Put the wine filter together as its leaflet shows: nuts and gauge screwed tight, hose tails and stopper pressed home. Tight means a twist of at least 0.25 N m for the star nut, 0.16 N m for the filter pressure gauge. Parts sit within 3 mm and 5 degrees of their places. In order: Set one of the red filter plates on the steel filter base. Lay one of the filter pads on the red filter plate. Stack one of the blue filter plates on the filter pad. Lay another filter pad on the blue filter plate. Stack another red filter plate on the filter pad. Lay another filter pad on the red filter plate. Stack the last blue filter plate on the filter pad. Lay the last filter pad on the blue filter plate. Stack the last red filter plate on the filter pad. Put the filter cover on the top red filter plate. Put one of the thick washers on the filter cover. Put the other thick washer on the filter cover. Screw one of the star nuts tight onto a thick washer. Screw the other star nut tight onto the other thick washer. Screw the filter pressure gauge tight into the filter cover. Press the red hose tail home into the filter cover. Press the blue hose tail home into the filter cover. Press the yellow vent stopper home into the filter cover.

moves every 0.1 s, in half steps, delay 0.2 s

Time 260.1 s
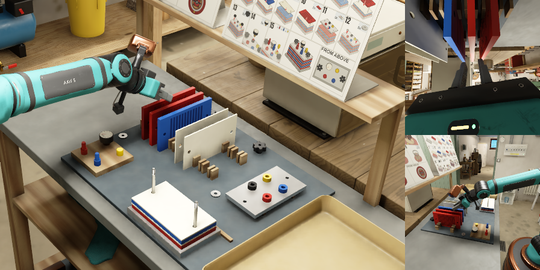C534 R485747666555568549427509568026

R503512534497510517500
R500506512500504508500
hold
R500500498
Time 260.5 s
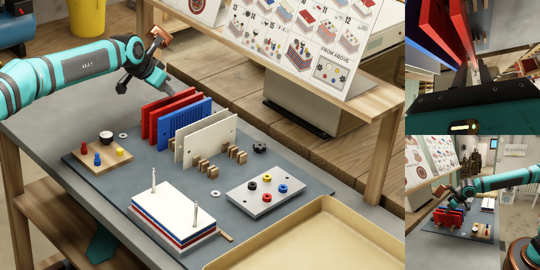C534 R486750675548576543433501574026

R500500498500500500500
hold
hold
hold
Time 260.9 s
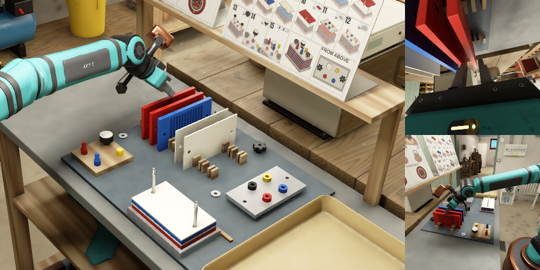C534 R486750675548577543433500574026

hold
R502496498
R501496496
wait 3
R500514498
R500530498
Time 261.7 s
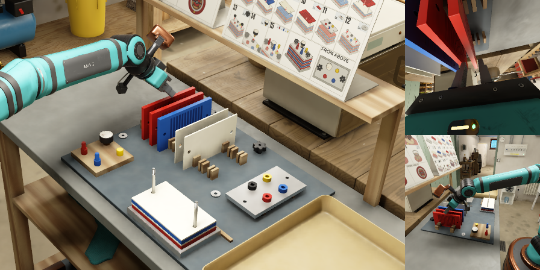C534 R486750675548577543433500574026

R500542498
R500540498
R500528498
R500514498
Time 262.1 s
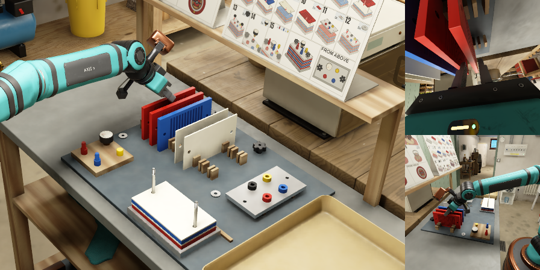C534 R486757675548577543433500574026

R500504498
R500500498500500500474
R500498498
hold
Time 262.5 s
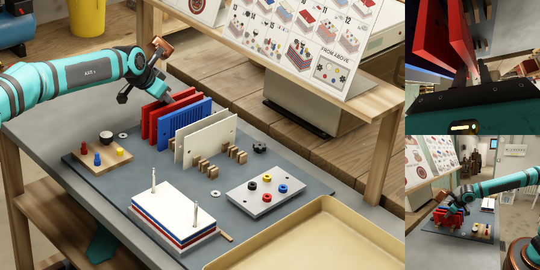C534 R486758675548577543433500574016

hold
R500494498
R500478498
R500454498
R499416496
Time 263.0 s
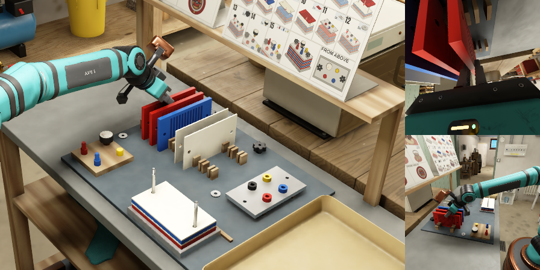C534 R486758675548577543433500574012

R499382496
R499360496
R499356494500500498500
R501370484500498492500
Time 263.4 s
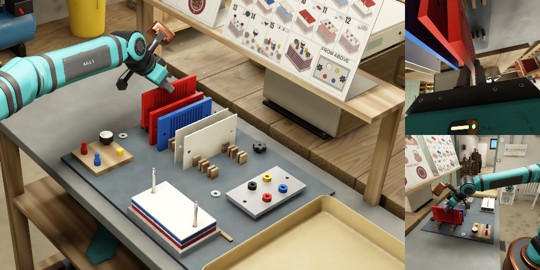C534 R486741674548577543433500574012

R502388467498496482500
R505410434499488465500
R508428407500478449500
R510448386500472437500
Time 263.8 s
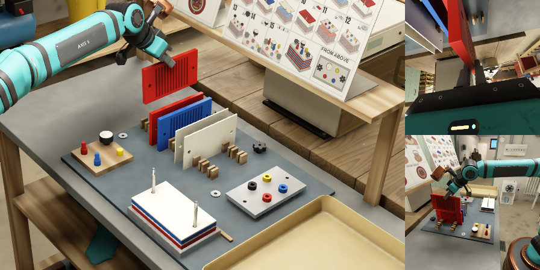C534 R487722670553573543432507573012

R508464378498468429500
R506480376496466427500
R504492377496464427500
R500500376492464430500
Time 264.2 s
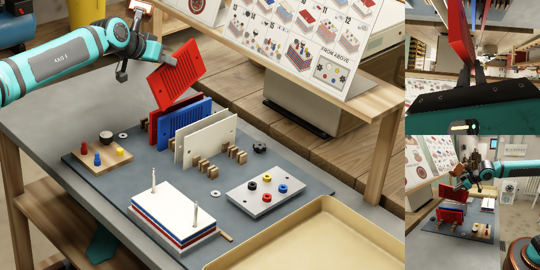C534 R489715651569548554428535560012

R497508374490462431500
R497512372488464429500
R497516370486468429500
R497518372484470432500
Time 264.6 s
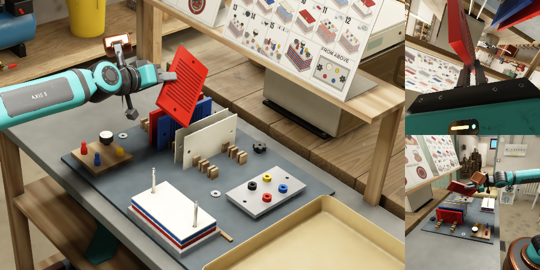C534 R489716627569518570441570540012

R497520372483472436500
R496524378482474440500
R495530383481474447500
R496532389482474453500
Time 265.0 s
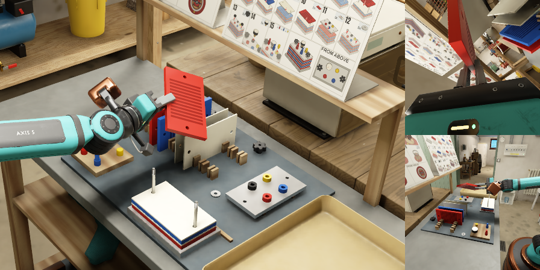C534 R489720608561502579463589526012

R497536391482474459500
R497538391482474461500
R497544391483472465500
R496550389484468471500
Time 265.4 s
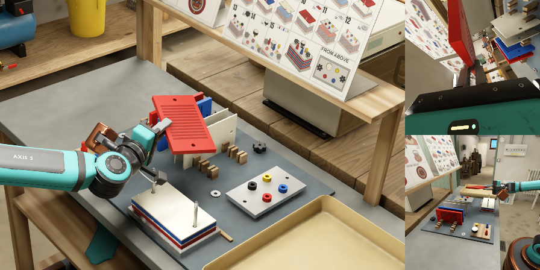C534 R488727590547497588485598511012

R496556389487464476500
R497566391491462484500
R495570401496462489500
R496562427499472496500
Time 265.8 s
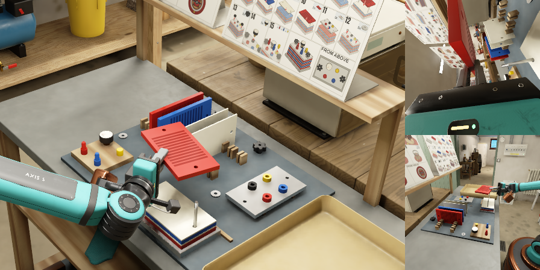C534 R487737571528500596499600501012

R500544457502482502500
R500524482
R501510496
R500502500
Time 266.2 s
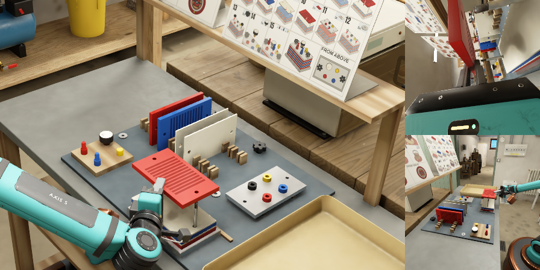C534 R487746561515500599500600500012

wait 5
R498496500
R498496500502498500500
hold
hold
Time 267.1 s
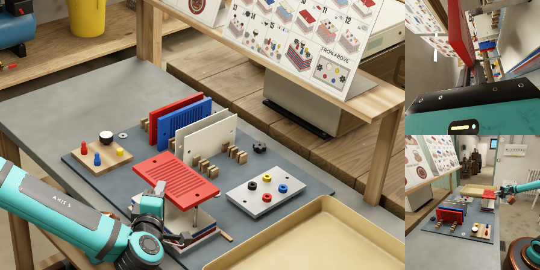C534 R487746561515500599500600500012

R498498500500500498500
hold
hold
R496500499
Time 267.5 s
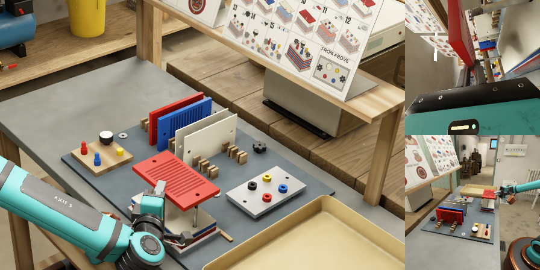C534 R487747561514500599500600500012

R496504499502500498500
R496506499
R498508498
R498512498
R498520498
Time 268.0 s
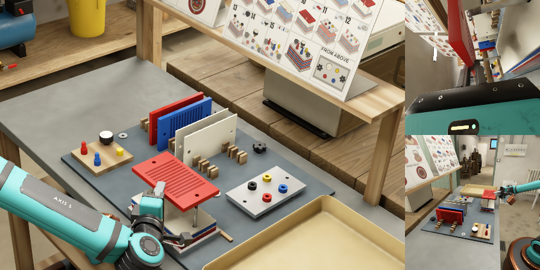C534 R487748561514499599501600501012

R498530498
R498536500
R498526500
hold
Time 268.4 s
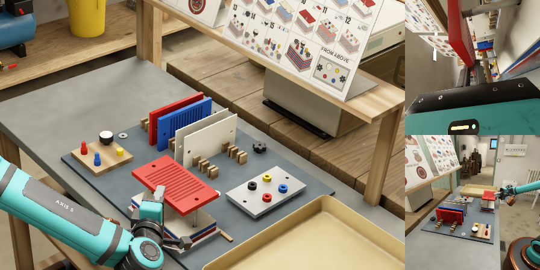C534 R487753561514499599501600501012

hold
hold
R498500498
R498512498
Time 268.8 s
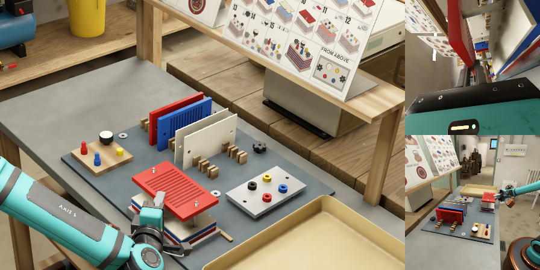C534 R487754561514499599501600501012

R498526498
R498534500
R498536500
R498524500
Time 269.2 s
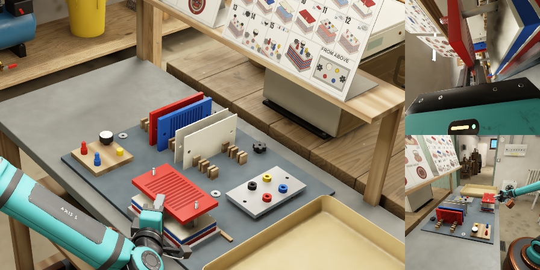C534 R487758561514499599501600501012

R498512498
hold
hold
hold
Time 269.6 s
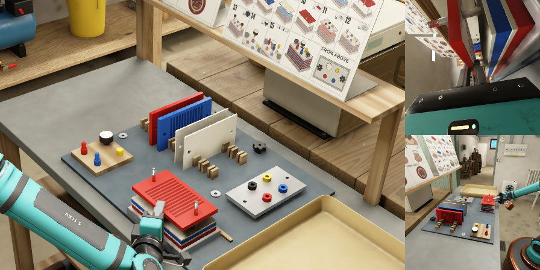C534 R487762561514499599501600501012

R498498500500500500512
hold
hold
hold
R496498499
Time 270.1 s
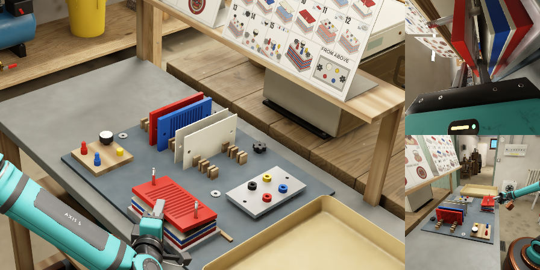C534 R487762561514499599501600501024

R486500491
R473502479
R461506467
R453506460500500498500
R454492462499504494500
R459472467498512490500
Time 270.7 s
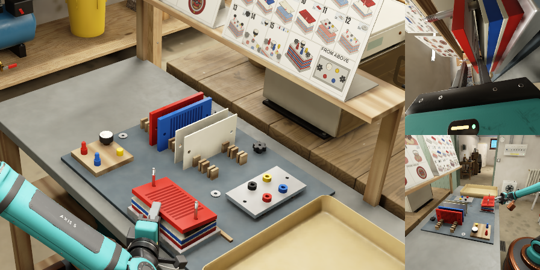C534 R483763557514499599501600501024

R465444480497524486500
R475422497497536486500
R493410528502546491500
R511406555510550500500
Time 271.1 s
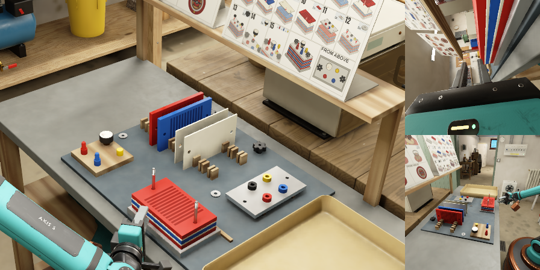C534 R477758552522499597506600499024

R525416573519546513500
R532428579525540522500
R539442582528534529500
R542452586527528535500
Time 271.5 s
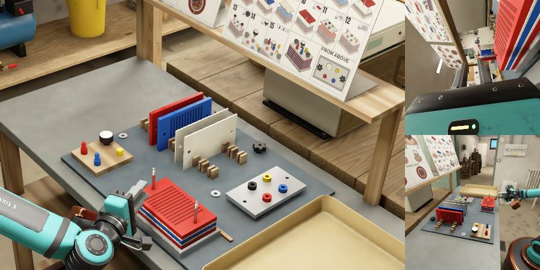C534 R479742563550494586504600505024

R546460589528526539500
R549466592529524545500
R552472598529524551500
R553478604528524558500
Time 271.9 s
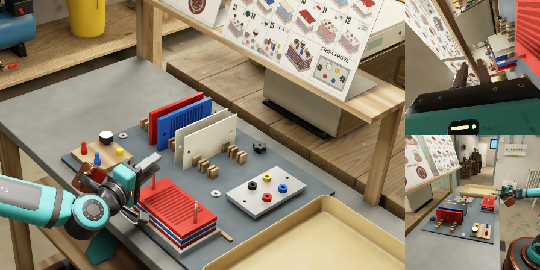C534 R486735576563492577488597520024

R556484609527526564500
R555490611526524568500
R553498614523524573500
R551504612521524573500
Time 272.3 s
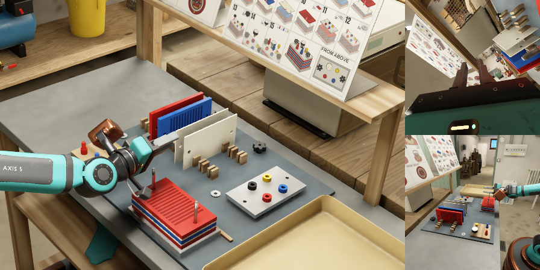C534 R495731593575504566461584539024

R551508610519524574500
R550512608516526572500
R548518607514528573500
R545524603512528571500
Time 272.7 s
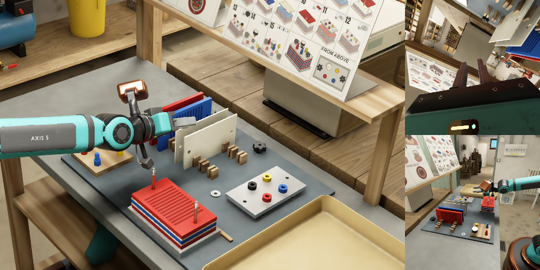C534 R505732612576530557437556555024

R542536600511526573500
R539546594508522572500
R533562583505518566500
R523568567501514555500
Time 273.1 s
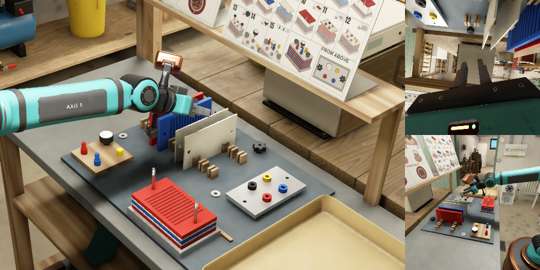C534 R513737629566558548431522568024

R514560540499508537500
R506542519498504521500
R501524504
R498512500
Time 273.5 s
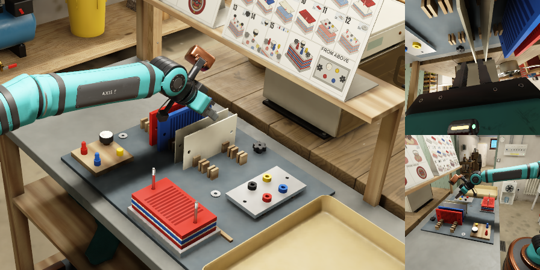C534 R517749640549576543433501574024

hold
hold
hold
R500514498
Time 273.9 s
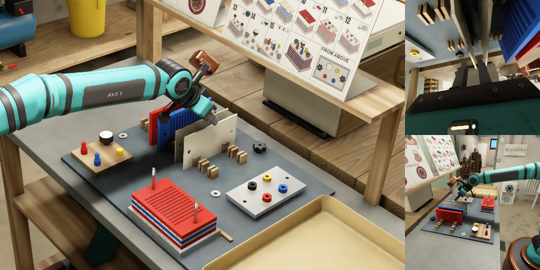C534 R517750641548577543433500574024

R500530498
R500542498
R498540498
R498528498
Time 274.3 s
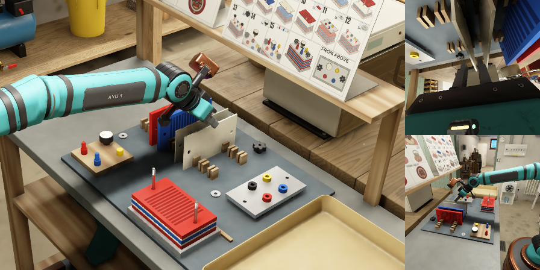C534 R517755640548577543433500574024

hold
hold
R498500498500500500476
hold
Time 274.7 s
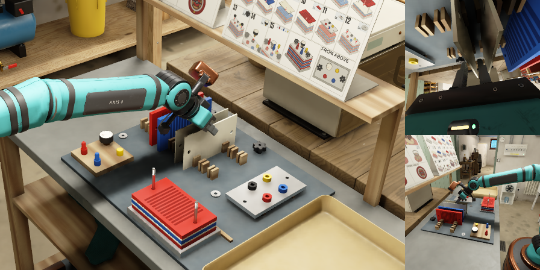C534 R517759640548577543433500574024

hold
hold
R500494498
R500478498
R500454498
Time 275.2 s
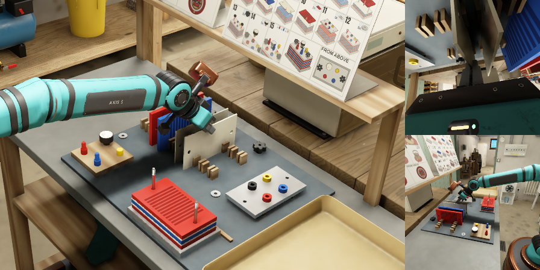C534 R517759640548577543433500574003

R498416498
R498382498
R498362500
R498364498502500498500
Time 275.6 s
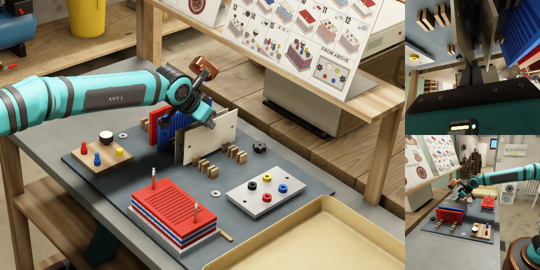C534 R517750640548577543433500574003

R497386486501498485500
R494412471502494469500
R490436449498490449500
R484454430497486433500
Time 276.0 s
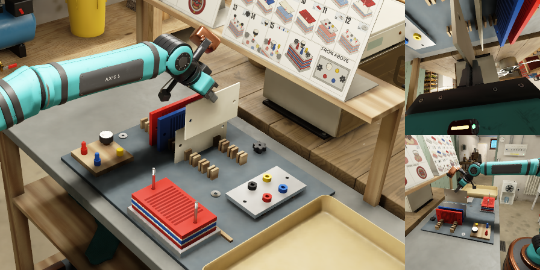C534 R517729639550575544432503574003

R480470418493480426500
R475480413491476422500
R473490414487472423500
R469496414485470425500
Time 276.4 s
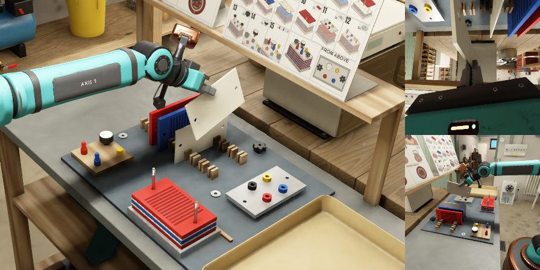C534 R515722628570552548432530567003

R466500411483470426500
R466502409484470428500
R463506405482470428500
R460512404478470429500
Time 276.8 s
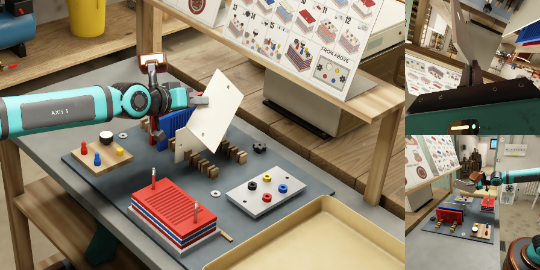C534 R510721613578523558443563552003

R458518400476466429500
R455524399475464434500
R453530399474460440500
R451536400471458447500
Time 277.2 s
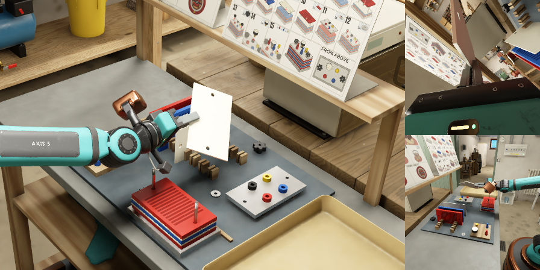C534 R503724595568497573471591531003

R452542402473456454500
R452550402474454460500
R452558402477450468500
R454570403481446477500
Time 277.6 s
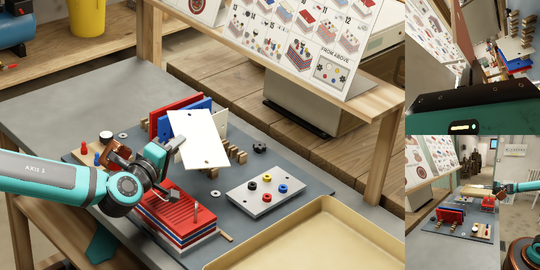C534 R496730580549493587491599513003

R458574411485448489500
R471564436491462498500
R484546462496478503500
R493524485498490502500
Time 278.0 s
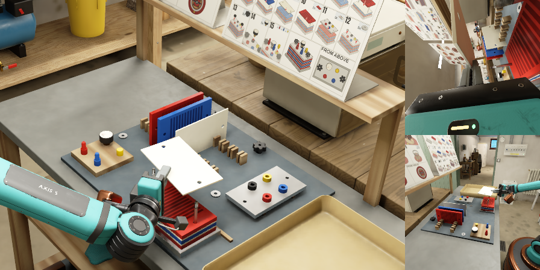C534 R488743564521499598502600501003

R499512494
hold
hold
hold
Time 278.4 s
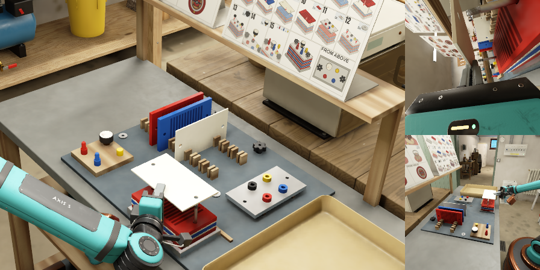C534 R487748561514500599500600500003

R500500502
R501502504500500502500
R498504502
R498508500
R498512500
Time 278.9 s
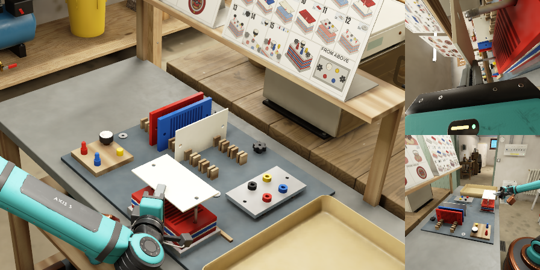C534 R487748562514500599500600500003

R498520500
R498530500
R498536498
R498528498
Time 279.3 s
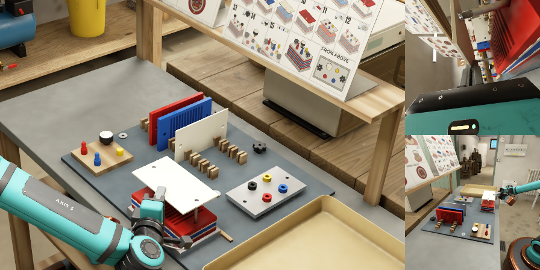C534 R487751562514500599499600500003

hold
hold
hold
R498498500
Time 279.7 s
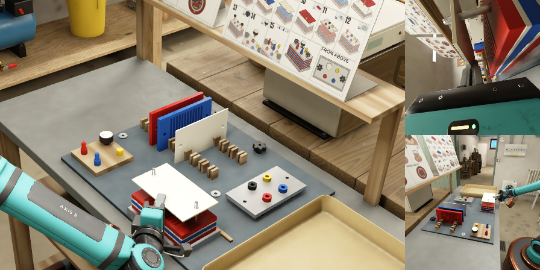C534 R487755561514500599499600500003

hold
R498502500
R498510500
R498518500
R498522498
R498518498
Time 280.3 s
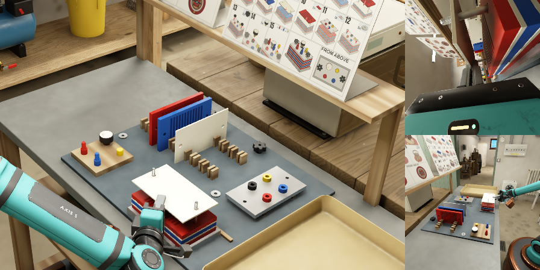C534 R487757562514500599499600500003

hold
hold
hold
hold
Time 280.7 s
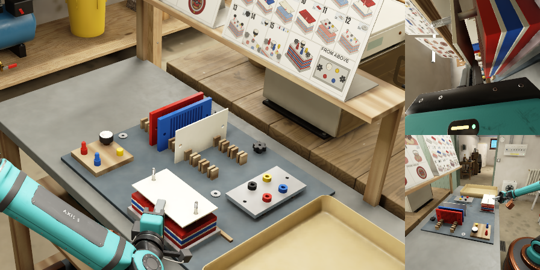C534 R487760562514500599499600500003

R498498500502500500513
hold
hold
hold
R491498494
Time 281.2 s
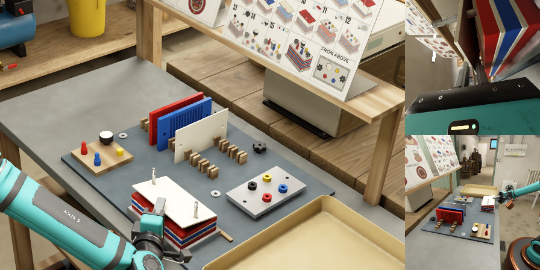C534 R487760562514499599499600501016

R480502484
R468504472
R458508463
R456500464500502498500
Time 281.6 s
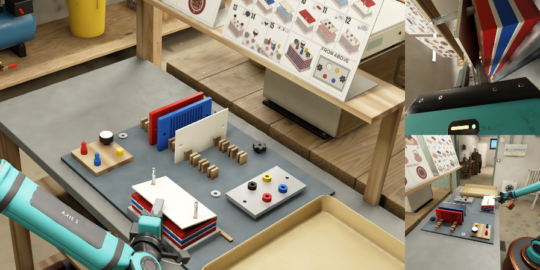C534 R485760559514499599499600501016

R459484469497504495500
R466460484496512491500
R472438502498522488500
R482424530500530492510
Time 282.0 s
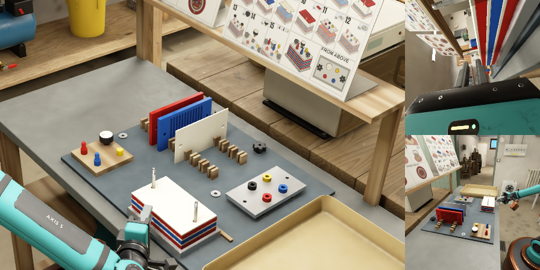C534 R478757554518500598503600499016

R492418563504536501500
R503424585510538510500
R509436596516534521500
R513450597520530529500
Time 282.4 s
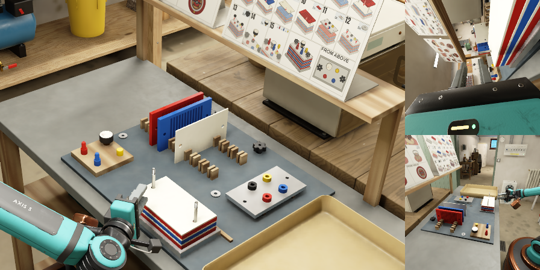C534 R477746563535498594503600501026

R518462598521526535500
R520470600522522538500
R523474604523520542500
R525480607522520547500
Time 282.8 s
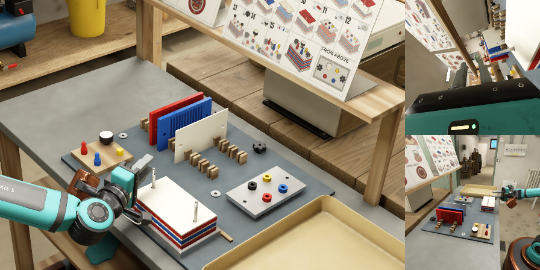C534 R480739579550496586486598513026

R526484609520520551500
R527488615519522555500
R529494623518524562500
R530498629518524568500
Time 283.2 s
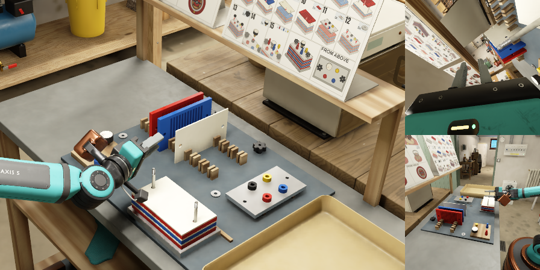C534 R485735600562503578458586530026

R528504631514524573500
R528508631512526573500
R527512627511530573500
R527514623508532572500
